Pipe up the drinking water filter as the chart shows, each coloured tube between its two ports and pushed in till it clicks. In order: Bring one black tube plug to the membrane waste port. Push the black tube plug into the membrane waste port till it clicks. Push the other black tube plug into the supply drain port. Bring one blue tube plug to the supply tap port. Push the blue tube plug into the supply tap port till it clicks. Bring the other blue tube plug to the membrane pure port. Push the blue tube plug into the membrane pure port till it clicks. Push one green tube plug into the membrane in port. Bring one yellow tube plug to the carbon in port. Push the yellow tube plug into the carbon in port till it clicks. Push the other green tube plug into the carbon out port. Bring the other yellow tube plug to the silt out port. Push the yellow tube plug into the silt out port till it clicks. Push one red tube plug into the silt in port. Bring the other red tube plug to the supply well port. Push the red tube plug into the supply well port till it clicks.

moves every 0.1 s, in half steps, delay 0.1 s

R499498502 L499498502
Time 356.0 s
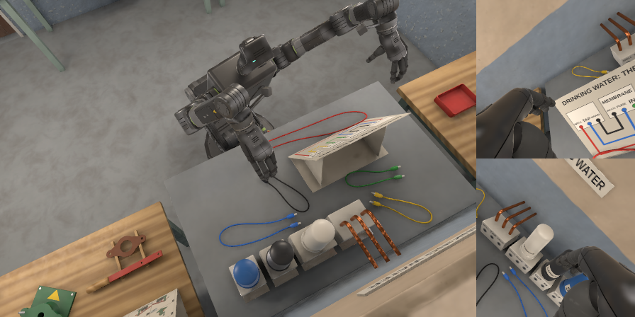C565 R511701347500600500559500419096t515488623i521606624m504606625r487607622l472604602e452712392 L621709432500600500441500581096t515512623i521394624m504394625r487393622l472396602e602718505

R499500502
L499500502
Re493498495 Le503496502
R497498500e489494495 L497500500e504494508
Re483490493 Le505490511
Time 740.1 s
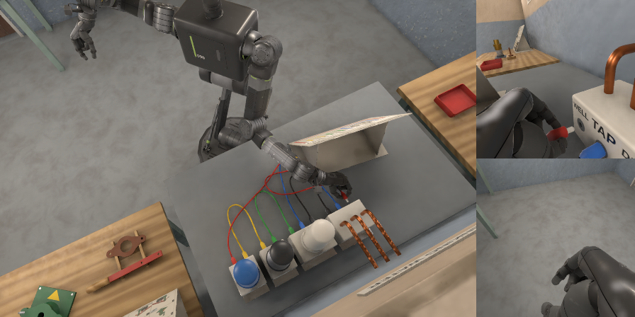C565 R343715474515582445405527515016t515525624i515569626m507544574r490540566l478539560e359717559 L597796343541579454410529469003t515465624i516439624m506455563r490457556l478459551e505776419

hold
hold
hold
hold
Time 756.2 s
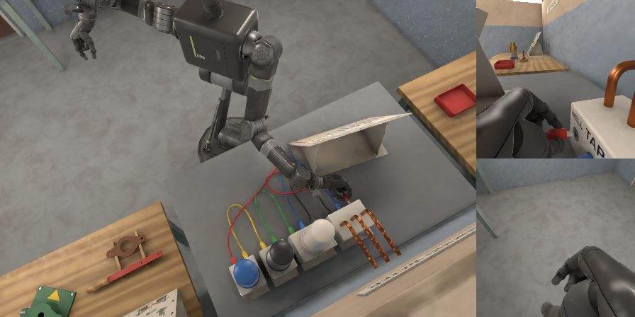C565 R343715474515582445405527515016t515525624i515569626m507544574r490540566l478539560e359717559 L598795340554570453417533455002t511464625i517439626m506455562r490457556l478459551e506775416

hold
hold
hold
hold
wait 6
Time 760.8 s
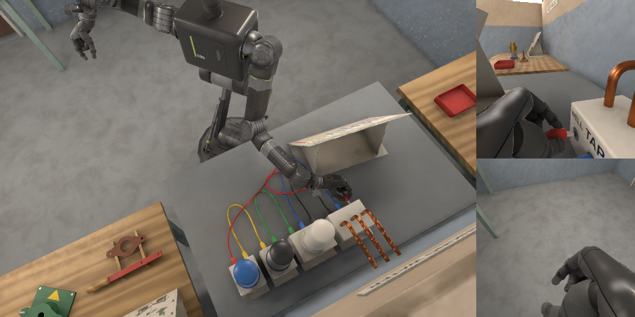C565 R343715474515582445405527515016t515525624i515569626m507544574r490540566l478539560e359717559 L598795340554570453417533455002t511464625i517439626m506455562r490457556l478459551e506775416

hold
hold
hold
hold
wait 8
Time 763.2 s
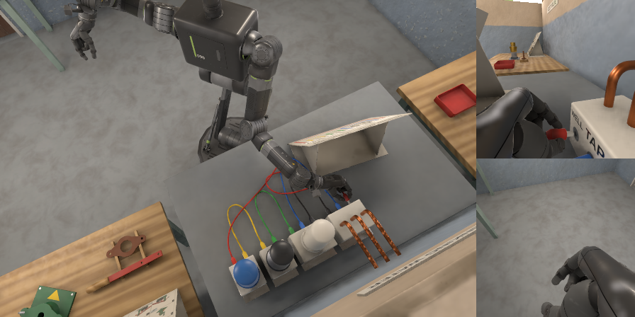C565 R343715474515582445405527515016t515525624i515569626m507544574r490540566l478539560e359717559 L598795340554570453417533455002t511464624i517439626m506455562r490457556l478459551e506775416

L503502497
L504502494
L505502491
L504502490
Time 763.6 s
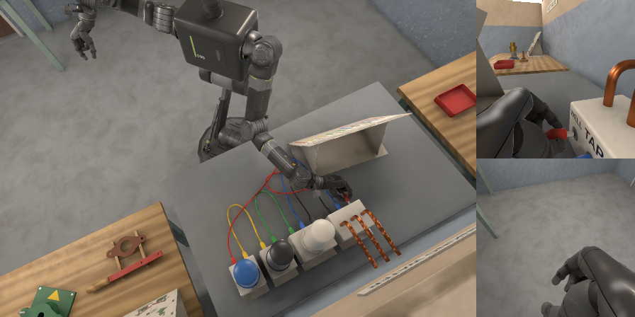C565 R343715474515582445405527515016t515525624i515569626m507544574r490540566l478539560e359717559 L598795340554570453417533455002t511464624i517439626m506455562r490457556l478459551e507775416

L504502490
hold
hold
Lt506473489i503526488
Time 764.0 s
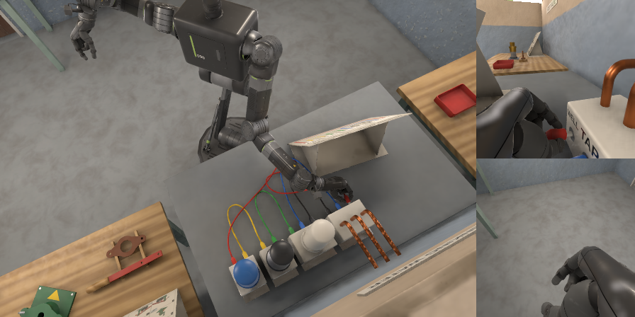C565 R343715474515582445405527515016t515525624i515569626m507544574r490540566l478539560e359717559 L599795339554570453417533455002t511464624i517439626m506455562r490457556l478459551e508775415

Lt506477491i502522491
hold
hold
hold
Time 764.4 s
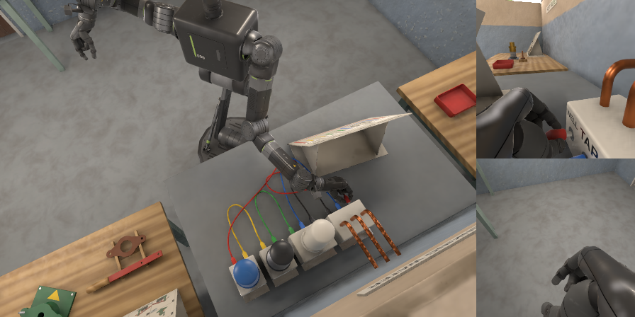C565 R343715474515582445405527515016t515525624i515569626m507544574r490540566l478539560e359717559 L599795338554570453417533455002t511465625i515440626m506455562r490457556l478459551e508775415

L503502497
L503504497
L505506496
L505508496t507472489i505526489
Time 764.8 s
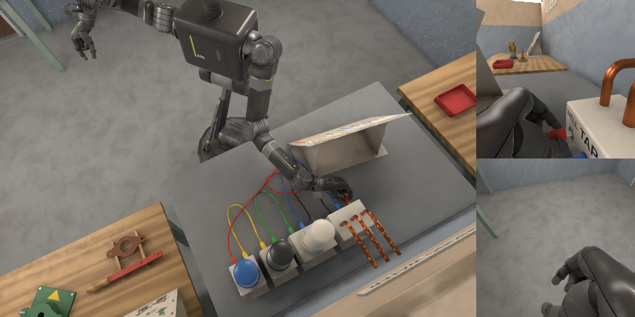C565 R343715474515582445405527515016t515525624i515569626m507544574r490540566l478539560e359717559 L599795338554570453417533455002t511465625i515440626m506455562r490457556l478459551e508775415

L506506493t507468486i506530486
L504504490t508464483i507533483
L505504487t509461480i508537480
L505504485t510458476i509540476
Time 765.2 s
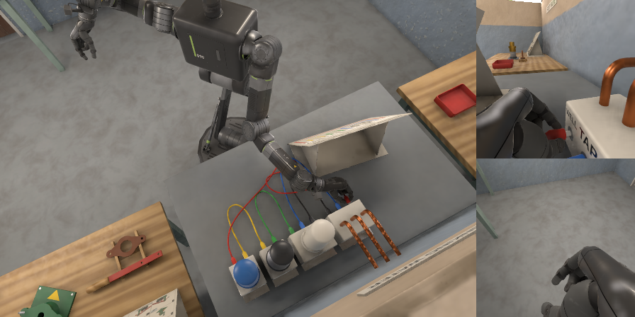C565 R343715474515582445405527515016t515525624i515569626m507544574r490540566l478539560e359717559 L599796338554570453417533455002t511464624i515440626m506455562r490457556l478459551e509774415

L505506485t510456475i509541474
hold
L504504488t511458476i509542474
hold
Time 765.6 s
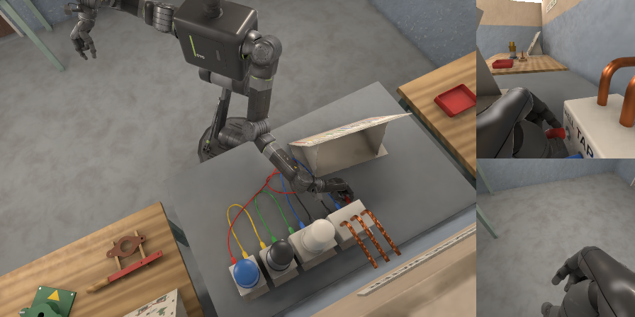C565 R343715474515582445405527515016t515525624i515569626m507544574r490540566l478539560e359717559 L599796337554570453417533455000t510462624i516438626m506455562r490457556l478459551e510774414

hold
L502506488
hold
L501508487
L501508487
L502508484t512460477i510544473
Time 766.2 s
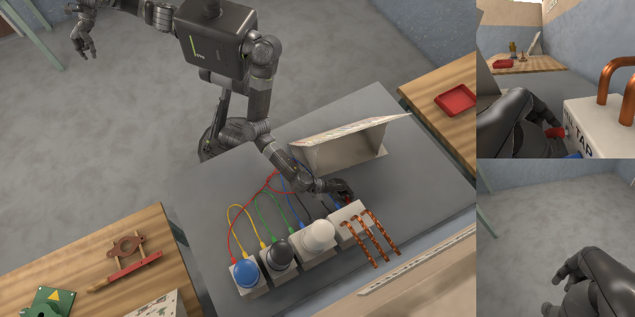C565 R343715474515582445405527515016t515525624i515569626m507544574r490540566l478539560e359716558 L599796337554570453417534455000t510461623i516437626m506455562r490457556l478459551e510774414

L503508481
L505506481
L505506481
Lt512462478i510546473
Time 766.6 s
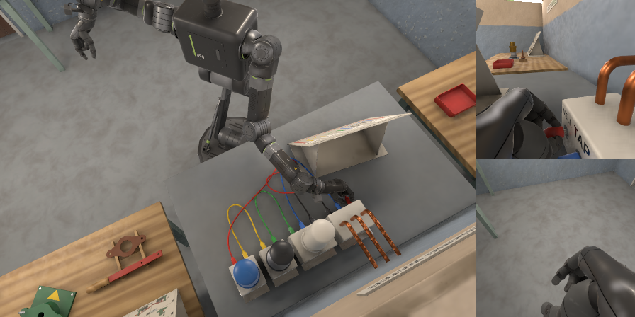C565 R343715474515582445405527515016t515525624i515569626m507544574r490540566l478539560e359716558 L599796336554570453418534454000t510460623i515436625m506455562r490457556l478459551e510774413

Lt511460477i510545475
hold
hold
L504504490
L505502496
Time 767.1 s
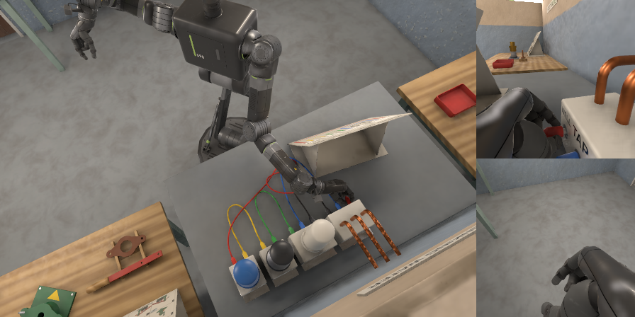C565 R343715474515582445405527515016t515525624i515569626m507544574r490540566l478539560e359716558 L599796336554570453418534454000t509459623i515435626m506455562r490457556l478459551e510774413

L505500502
L504500505t511462478i509543477
L504500505t509473486i507536484m500500502r500501502l500501501
Lt506495497i503514495m500501504r500502506l501502505
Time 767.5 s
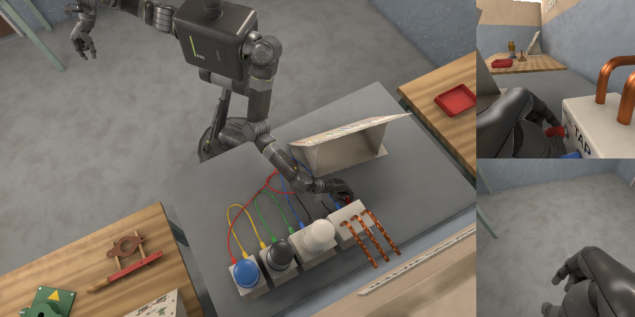C565 R343715474515582445405527515016t515525624i515569626m507544574r490540566l478539560e359716558 L599796337554570453417533455000t511460623i515436626m506455562r490457556l478459551e509774414

Lt504512501i500498500m500501509l500502505
L502500499t504513501i499493500m500501506r500501507
Lt503512500i498492500l500500502
Lt501507500m500500502r500501503l500500502
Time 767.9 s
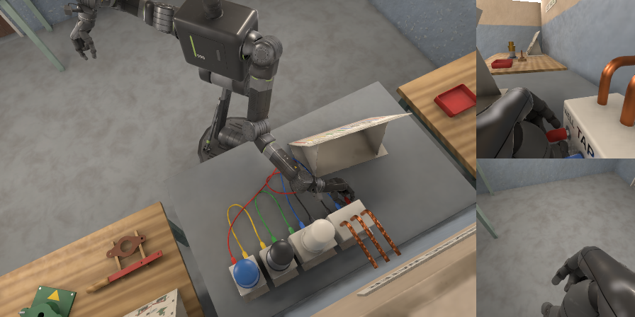C565 R343715474515582445405527515016t515525624i515569626m507544574r490540566l478539560e359717559 L600796337554570453417533455011t515471624i515433625m507457570r490459564l478461556e509774414

Li500499500m500500502
Lt500505501m500500502r500500501l500500502
Li500501500m500500502
Li500501500m500500502
Ll501500501
Lt501505501
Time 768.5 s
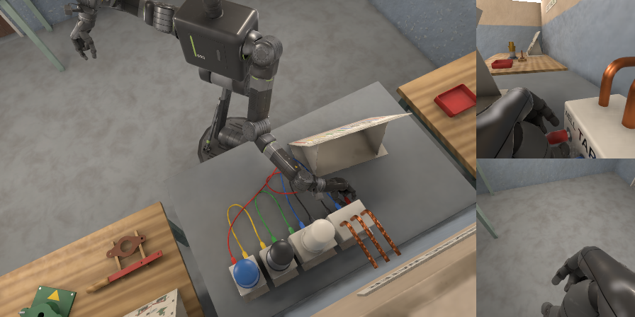C565 R343715474515582445405527515016t515525624i515569626m507544574r490540566l478539560e359717559 L600796338554570453417533455015t515474624i515431625m507457573r490460566l478461559e509774414

L496502502501502502500
L494502507501506502500
L494502511503506501500t500505500
L494500511503506501500
L497500508t500502500
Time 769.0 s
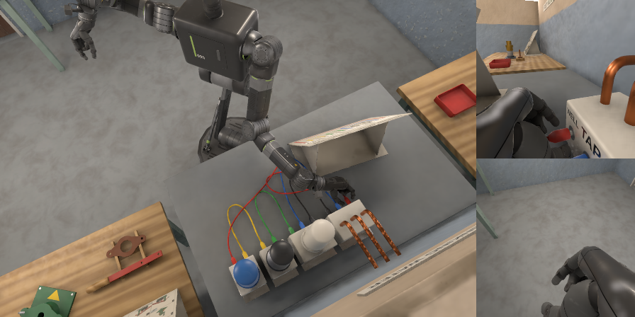C565 R343715474515582445405527515016t515525624i515569626m507544574r490540566l478539560e359717559 L599796339552571452415533458018t516477625i515431625m507457574r490460566l479461559e508775416

L499500503500502500500t500499500
Lt500496500
Li500502500
Lt500494500i500504500
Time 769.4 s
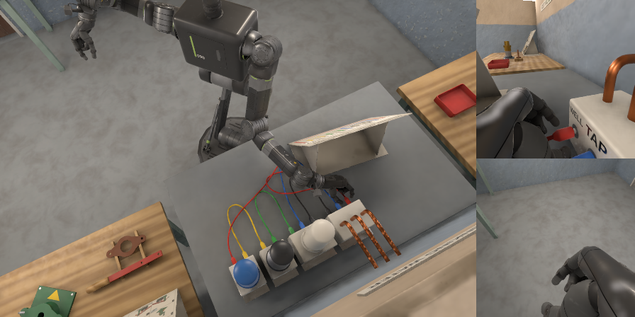C565 R343715474515582445405527515016t515525624i515569626m507544574r490540566l478539560e359717559 L599796340551571451415533460018t516478625i515431625m507457574r490460566l479461559e507776417

Lt500494500i500504500
Lt499495500i500505500
Lt499495500i500505500
Lt499495500i500505500
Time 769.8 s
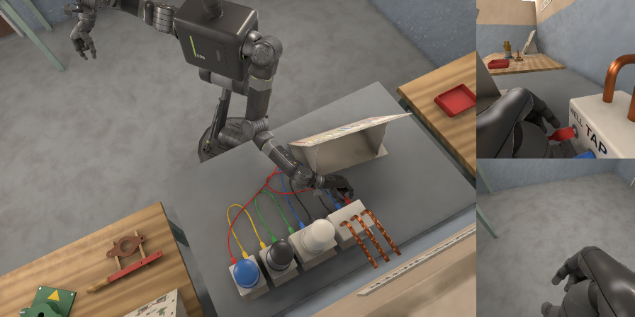C565 R343715474515582445405527515016t515525624i515569626m507544574r490540566l478539560e359717559 L599796340551571451415533460010t515471625i515435625m507457574r490460566l479461559e507776417

Lt500495500i500505500
Lt500500499i500505500
Lt501491497i501508497
Lt503474490i504523490m500500498r500500497l500500498
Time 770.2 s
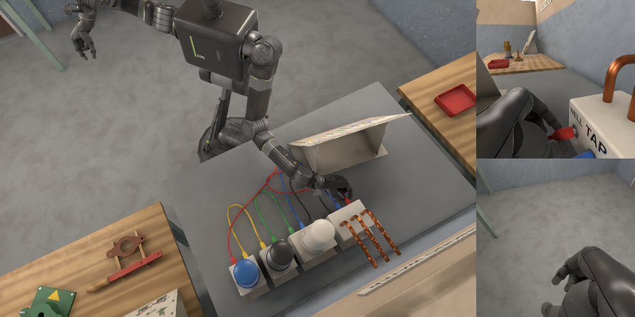C565 R343715474515582445405527515016t515525624i515569626m507544574r490540566l478539560e359717559 L599796340551571451415533460005t515469625i515440626m507457574r490460566l479461559e507776417

Lt505459480i507535480m500500497
Lt506457476i508538476m500500497r500500497l501500497
L501500497m500500497r500500497
L502502495t506458477m500500497l501500498
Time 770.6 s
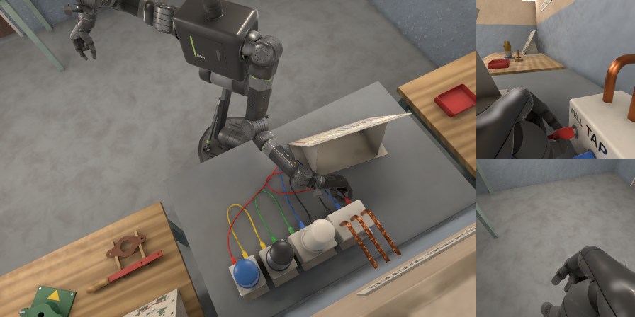C565 R343715474515582445405527515016t515525624i515569626m507544574r490540566l478539560e359717559 L599796340551571451415533459002t515466624i516442625m507457571r490460563l479461557e507776417

L503502490i508539475m500500497r500500497l500500498
L502502484t507460478m500500497r500500497l500500498
L502502480
L504504479m500500497r500499497l500499498
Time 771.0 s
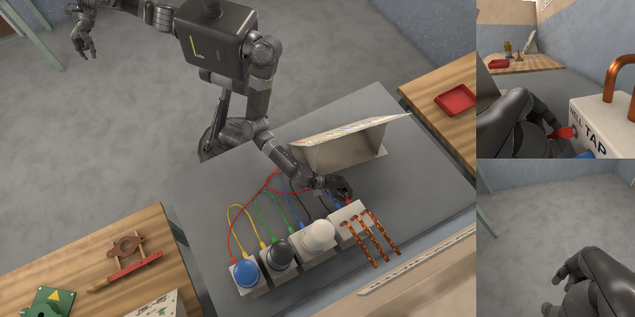C565 R343715474515582445405527515016t515525624i515569626m507544574r490540566l478539560e359717559 L599797340551571452415533459001t513465624i516441625m507456568r491460560l479461555e508776417

L506504478
L505504476
L505502474m500499498r499499499l500499499
L504502477
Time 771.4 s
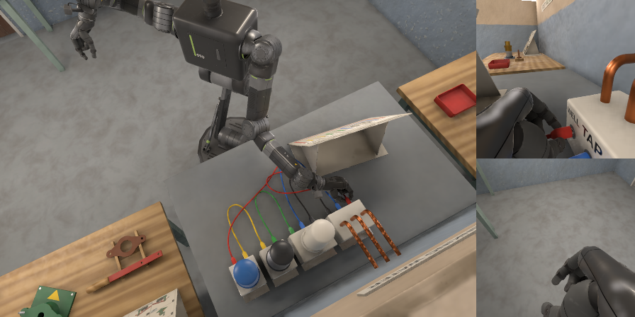C565 R343715474515582445405527515016t515525624i515569626m507544574r490540566l478539560e359716558 L599797339551571452415533459001t513464623i516440625m507456565r491459558l479460553e509775416

hold
L504502477t508461478r500499499l500499499
L504504477
hold
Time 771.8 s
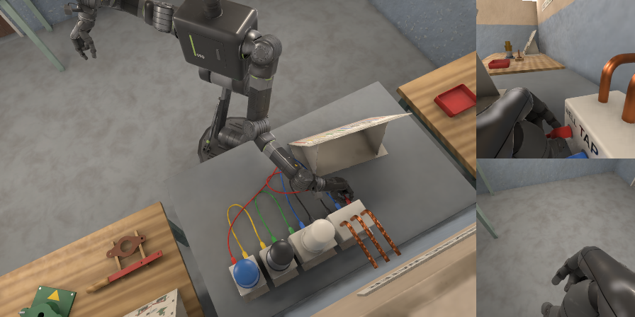C565 R343715474515582445405527515016t515525624i515569626m507544574r490540566l478539560e359716558 L599797338551571452415533458001t512463623i515439625m507455563r490458557l478459552e509775415

L505504481
L504502490
L506500498
L503500503
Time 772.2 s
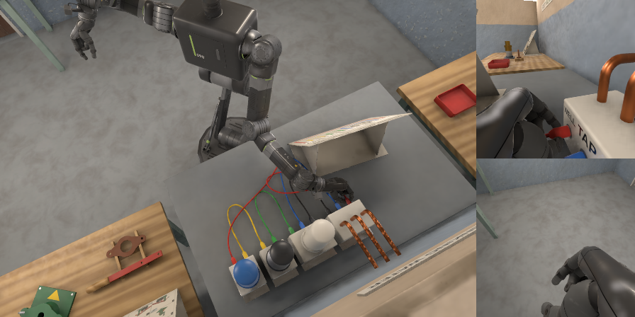C565 R343715474515582445405527515016t515525624i515569626m507544574r490540566l478539560e359716558 L599797338551571452415533458001t511463622i515438625m507455563r490458556l478458551e510775415

L502500506
hold
hold
hold
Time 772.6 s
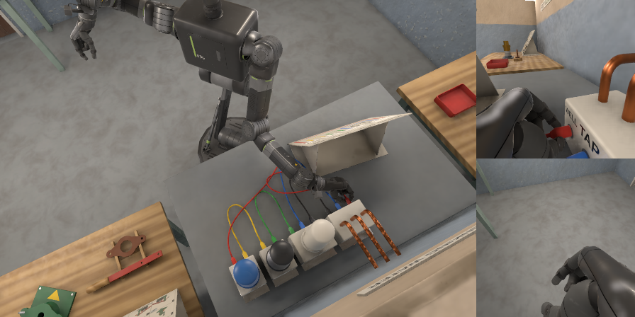C565 R343715474515582445405527515016t515525624i515569626m507544574r490540566l478539560e359717559 L599797338551571451415533459001t512463623i516439625m507455563r490458556l478458551e508775416

hold
Lt505470486i506533484
Lt502489496i502512496
Lt500501500i500499500
L501500502i500498500
Lt500500499i499497500
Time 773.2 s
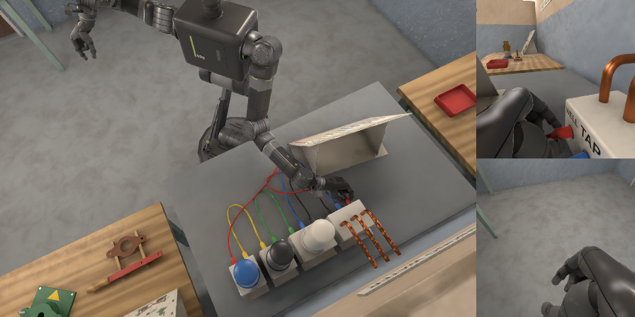C565 R343715474515582445405527515016t515525624i515569626m507544574r490540566l478539560e359717559 L599797338551571451415533459003t512465623i516438625m507455563r490458556l478458551e509775416

Lt500500499i500497500
Lt500506500i500495500m500500502r500501501l500501501
Lt502509501i500496500m500501505r500503503l500500503
Lt502508501m500502507r500501506l500501504
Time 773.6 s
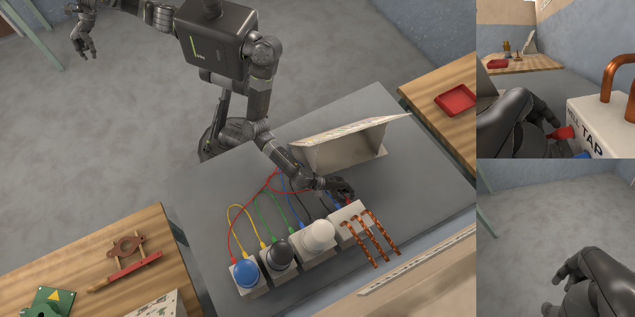C565 R343715474515582445405527515016t515525624i515569626m507544574r490540566l478539560e359717559 L599797339551571451415533459009t512469623i516434625m507455564r490458556l478458551e508776417

Lt502504501i499499500m499501507r500501505l501503504
L499496498t501500500m499500506l501502504
L498480501r500500502l501501504
L493462503r500500502
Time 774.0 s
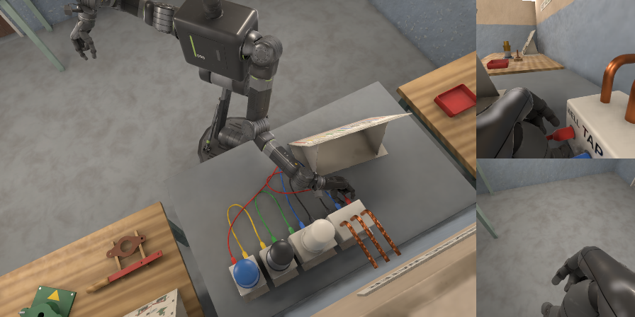C565 R343715474515582445405527515016t515525624i515569626m507544574r490540566l478539560e359717559 L599796339551571451415533459016t515476624i515431625m506457572r490460562l479461556e508776417

L487452510r500500502l500500502
L477448514r500500502
L464440508r500500502e477500507
L450430499502498499500e489504509
